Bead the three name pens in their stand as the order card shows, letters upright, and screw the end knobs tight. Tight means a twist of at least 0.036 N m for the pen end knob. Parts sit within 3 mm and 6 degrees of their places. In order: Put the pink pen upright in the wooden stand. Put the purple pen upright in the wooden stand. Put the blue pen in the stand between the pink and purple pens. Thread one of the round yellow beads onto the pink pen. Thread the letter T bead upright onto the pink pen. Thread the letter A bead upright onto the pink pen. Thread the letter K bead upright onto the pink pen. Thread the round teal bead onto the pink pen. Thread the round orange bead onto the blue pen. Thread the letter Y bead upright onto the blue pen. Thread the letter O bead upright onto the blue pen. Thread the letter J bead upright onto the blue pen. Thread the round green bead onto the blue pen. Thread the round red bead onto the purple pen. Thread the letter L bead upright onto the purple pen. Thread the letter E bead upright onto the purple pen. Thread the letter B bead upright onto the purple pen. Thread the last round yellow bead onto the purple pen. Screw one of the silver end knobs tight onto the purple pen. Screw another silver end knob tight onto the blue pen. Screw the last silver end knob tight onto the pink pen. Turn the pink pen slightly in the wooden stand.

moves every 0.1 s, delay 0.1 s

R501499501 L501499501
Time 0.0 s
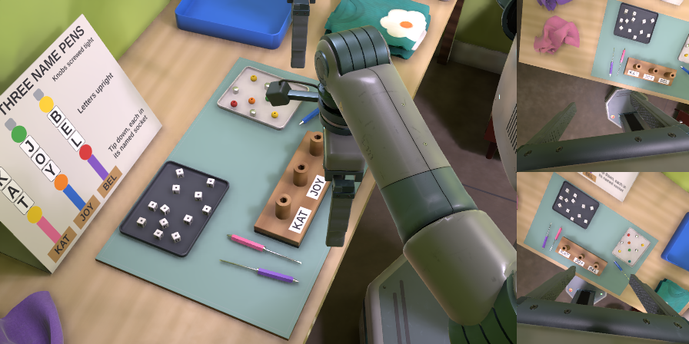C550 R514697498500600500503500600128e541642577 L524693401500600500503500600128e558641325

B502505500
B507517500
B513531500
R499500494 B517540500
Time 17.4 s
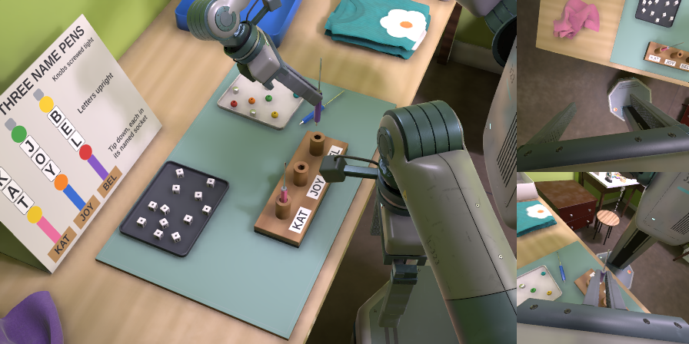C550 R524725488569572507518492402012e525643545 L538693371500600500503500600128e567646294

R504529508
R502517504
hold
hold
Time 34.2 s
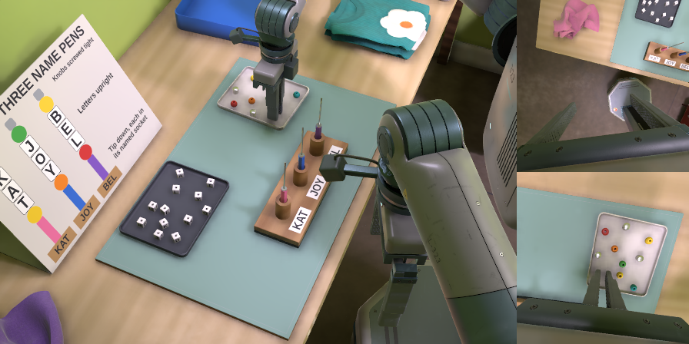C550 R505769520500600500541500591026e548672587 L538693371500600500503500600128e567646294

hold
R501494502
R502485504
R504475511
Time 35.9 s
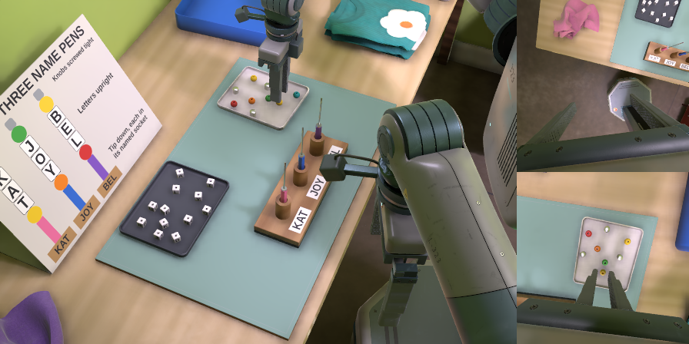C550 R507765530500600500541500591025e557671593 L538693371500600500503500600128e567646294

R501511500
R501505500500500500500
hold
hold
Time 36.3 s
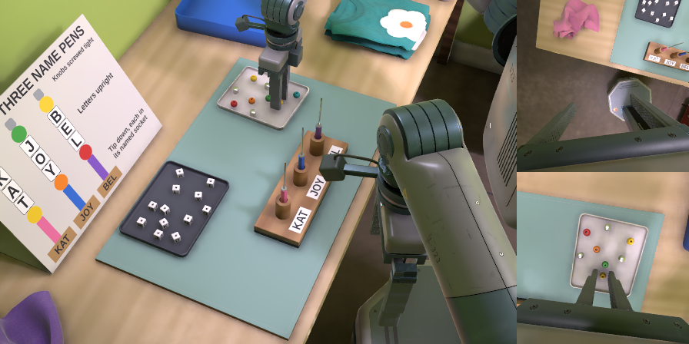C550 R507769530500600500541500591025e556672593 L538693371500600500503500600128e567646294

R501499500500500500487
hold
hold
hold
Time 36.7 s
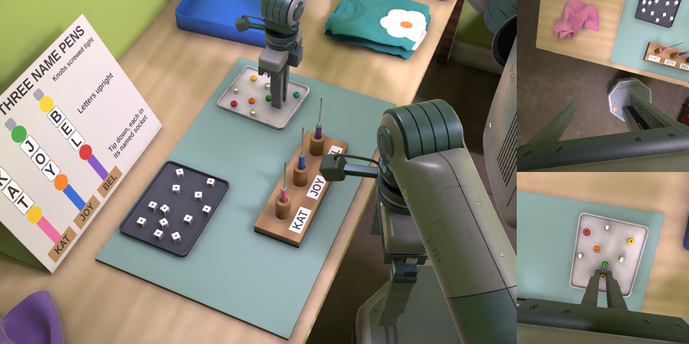C550 R507769530500600500541500591015e556672593 L538693371500600500503500600128e567646294

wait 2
R501485497
R501470491
R500453476e490475489
R500445459500499500500
R500442444
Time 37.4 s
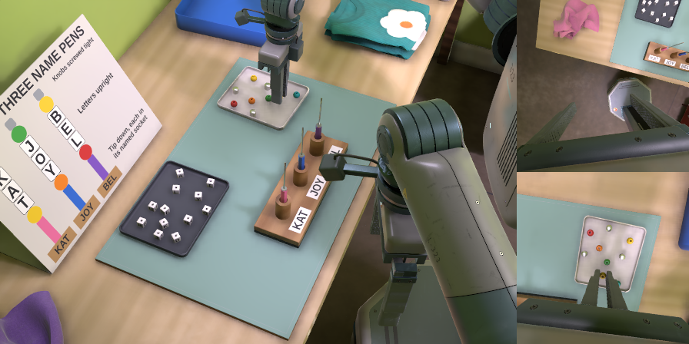C550 R507760526499600500541500591015e555667591 L538693371500600500503500600128e567646294

R500445434500498499500
R500449429500498499500e458463454
R500453426e458463449
R500456424500498500500e458464442
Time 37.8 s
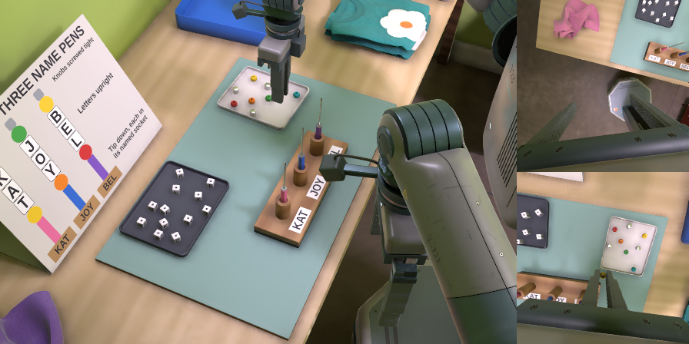C550 R507745509500600500540500592015e546658582 L538693371500600500503500600128e567646294

R501459423e461467440
R501461421e464468437
R500463420499499500500e467471433
R500467419499498500500e469475430
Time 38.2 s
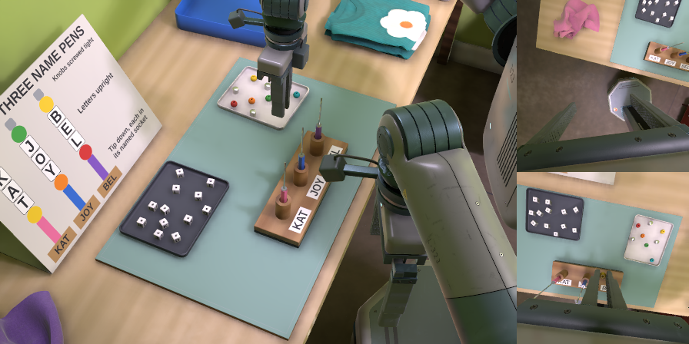C550 R507730482500600501538499592015e531644558 L538693371500600500503500600128e567646294

R500471420e473479429
R500479428e477485435
R501487441e483490446
R501494462
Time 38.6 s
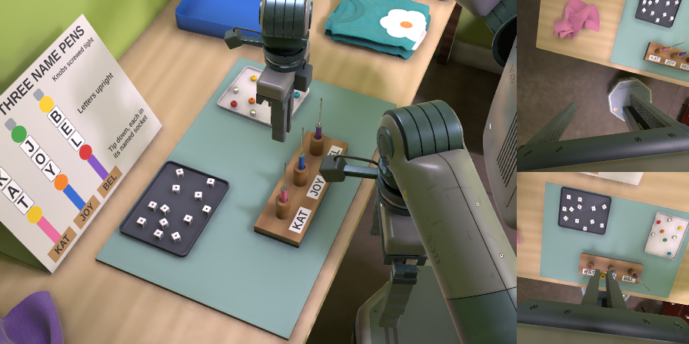C550 R506721457500600501537499593015e523638536 L538693371500600500503500600128e567646294

R501497481
hold
hold
hold
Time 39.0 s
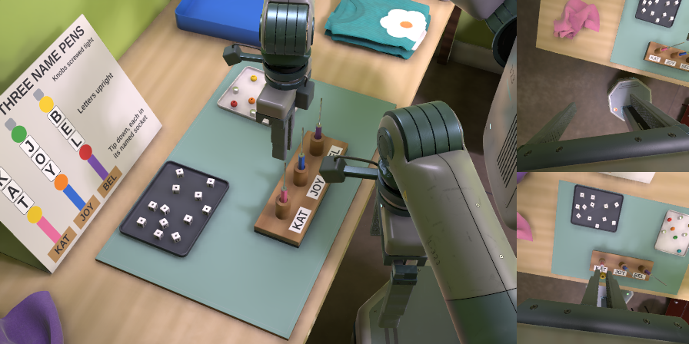C550 R506720450500600500537500593015e522637532 L538693371500600500503500600128e567646294

hold
hold
hold
hold
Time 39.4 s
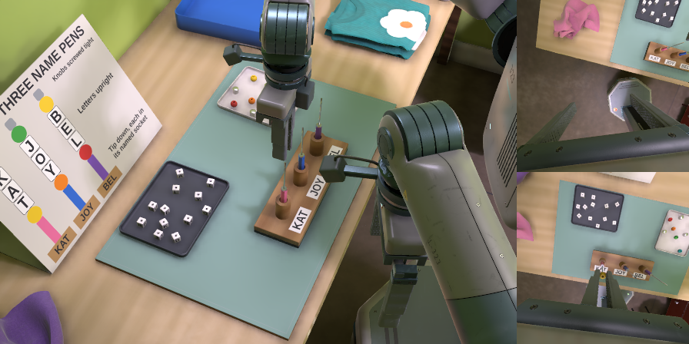C550 R506720450500600500537500593015e522637532 L538693371500600500503500600128e567646294

R501499502
hold
R501499502
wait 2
R504506500
R506511499
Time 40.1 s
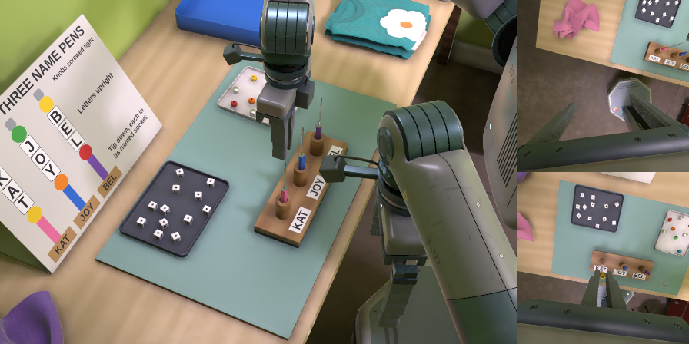C550 R507721450500600500537500593015e522637532 L538693371500600500503500600128e567646294

R506515499
R504514499
R503514500
R502518501
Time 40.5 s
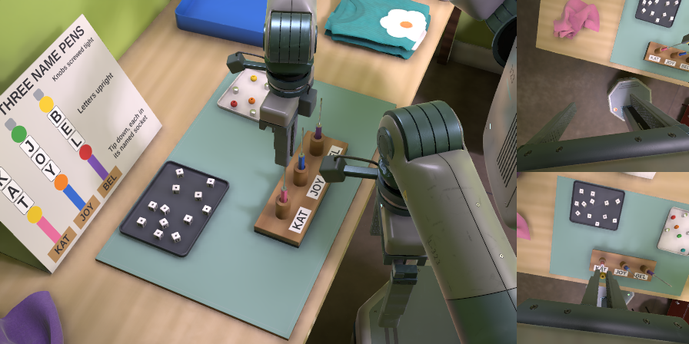C550 R508725449500600500537500593015e521639531 L538693371500600500503500600128e567646294

R501531501
R501543501e489524496
R501547501e488526495
R501543501e490523497
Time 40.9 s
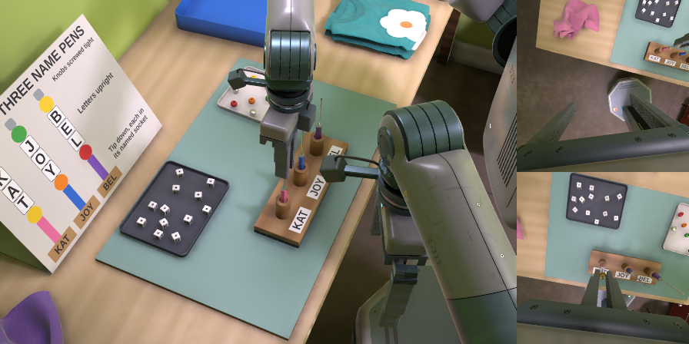C550 R508737449500600500537500593015e518646530 L538693371500600500503500600128e567646294

R502528501
R502515501
hold
hold
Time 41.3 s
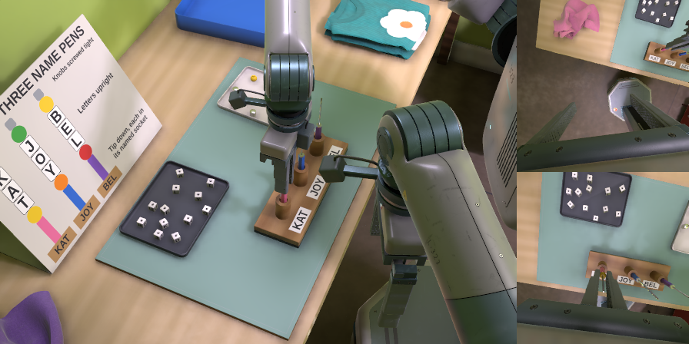C550 R508744449500600500537500593015e516649529 L538693371500600500503500600128e567646294

R501500501
hold
R501500501500499500511
hold
hold
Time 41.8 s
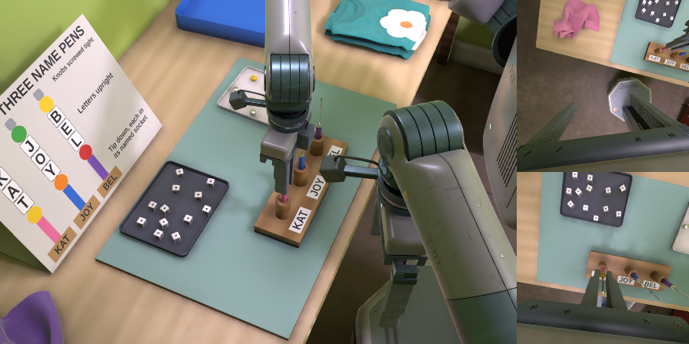C550 R508744449500600500536500593026e516650529 L538693371500600500503500600128e567646294

R501499501
R499498502500500500497
R489492506500501500500
R476486512500504500500
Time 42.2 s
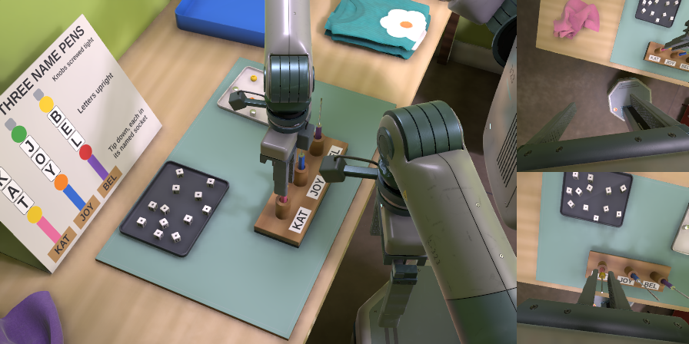C550 R507744450500600500536500593023e516650530 L538693371500600500503500600128e567646294

R460483520499520500500
R449485527499539500500e506496515
R444493532500554500500
R443503533500562501500
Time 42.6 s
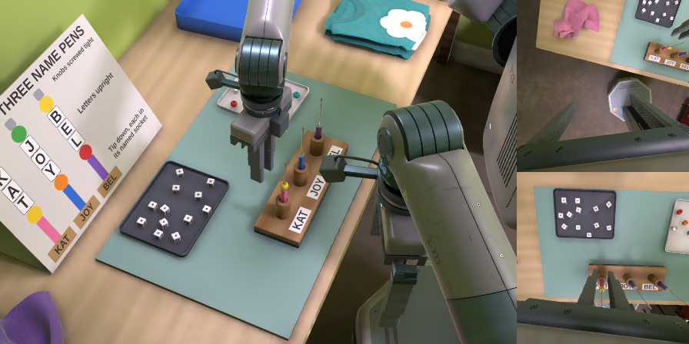C550 R493740456501600500564500577023e518649535 L538693371500600500503500600128e567646294

R447516533501565501500
R453528531500565501500e496514502
R461539527500565501500e493518497
R469547522500562501500e492521495
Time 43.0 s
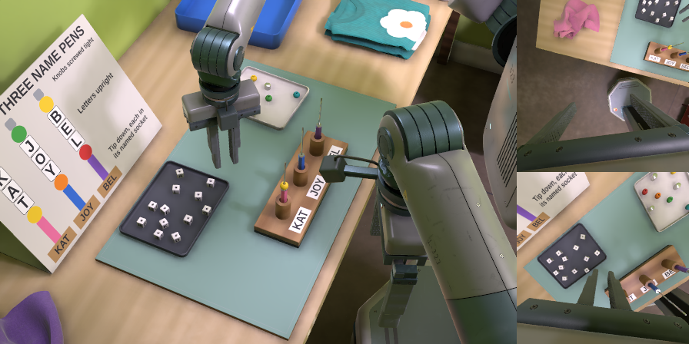C550 R477747466501600500599499517023e517652536 L538693371500600500503500600128e567646294

R479547515500546501500
R488541509500527501500
R495528505
R499515503
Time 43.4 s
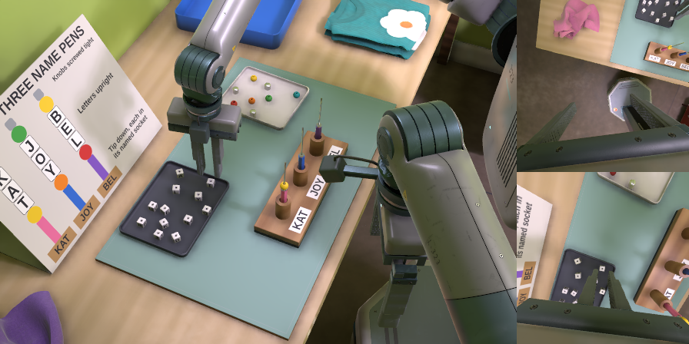C550 R471760469501600500597499477023e515659534 L538693371500600500503500600128e567646294

R501506502500501501500
R501501501
hold
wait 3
R501499500
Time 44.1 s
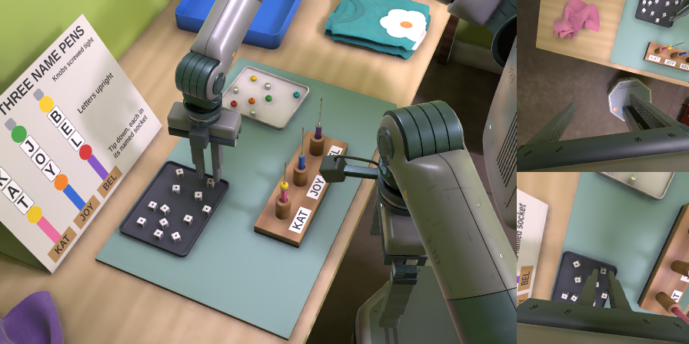C550 R471762470500600500597500476023e515660534 L538693371500600500503500600128e567646294

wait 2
R502508501
R502516501
R502521501
R501518501
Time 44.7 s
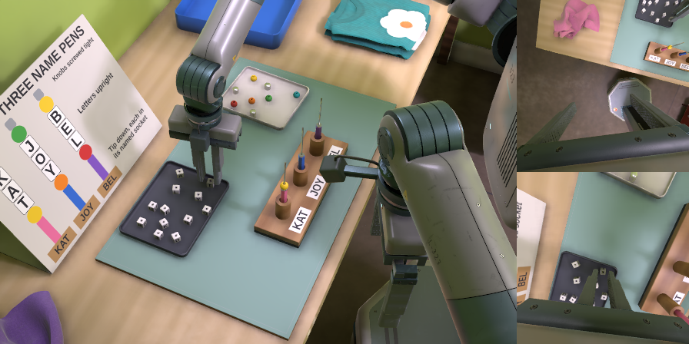C550 R471766470500600500597500476023e514662534 L538693371500600500503500600128e567646294

R501511501
hold
R501501501
hold
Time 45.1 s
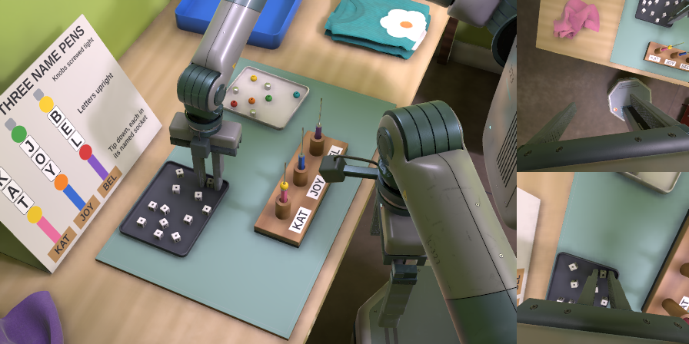C550 R471769470500600500597500476023e514664534 L538693371500600500503500600128e567646294

R501500501500500500487
hold
hold
hold
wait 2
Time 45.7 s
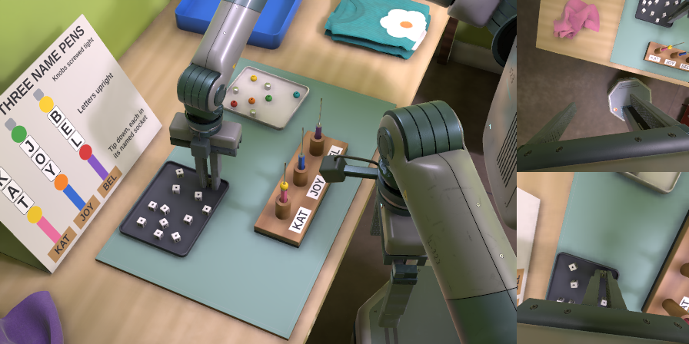C550 R471769470500600500597500476014e514664534 L538693371500600500503500600128e567646294

R502485500
R505469499500496500500
R512448494500480500500
R522434488500461500500e511464505
R532429483500447500500
